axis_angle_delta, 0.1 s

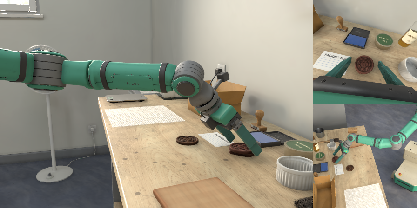R 767 -533 30, 55 -41 -73, -60 -80 0, 104. Camera -23 -709 323, 84 50 -22, 51 -86 -1

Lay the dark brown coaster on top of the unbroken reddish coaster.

position: -0.1 0.2 0.6; rotation: -0.12 0.97 0.19 0.1
